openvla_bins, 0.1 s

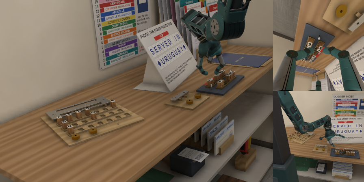R 318 -90 1412, 20 75 63, -78 -27 56, 91, tips 0 -24 152, 21 12 152, -99 57 134. Base. Camera 519, -8 -94 -34

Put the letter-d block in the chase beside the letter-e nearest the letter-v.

112 126 121 123 104 112 157 128 128 128 128 128 128 128 128 128 128 128 128
